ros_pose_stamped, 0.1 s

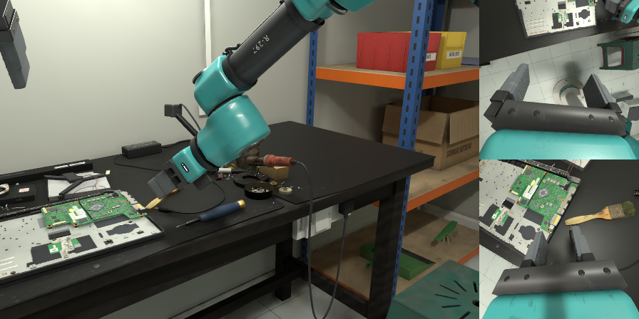R 810 -22 75, 59 51 -62, 65 -76 0, 43. L 580 244 316, 43 -15 -89, -25 -97 4, 94. Camera 106 199 358, 84 -45 -31, -47 -88 -1
right_pose: {position: {x: 0.8101, y: -0.0224, z: 0.0752}, orientation: {x: -0.843, y: -0.314, z: -0.408, w: 0.152}}
right_gripper: {position: 0.0429}
left_pose: {position: {x: 0.5799, y: 0.2439, z: 0.3163}, orientation: {x: 0.964, y: -0.120, z: 0.230, w: 0.050}}
left_gripper: {position: 0.0940}

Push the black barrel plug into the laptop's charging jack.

right_pose: {position: {x: 0.8289, y: -0.0244, z: 0.0583}, orientation: {x: -0.851, y: -0.302, z: -0.403, w: 0.150}}
right_gripper: {position: 0.0304}
left_pose: {position: {x: 0.5800, y: 0.2440, z: 0.3161}, orientation: {x: 0.965, y: -0.120, z: 0.230, w: 0.050}}
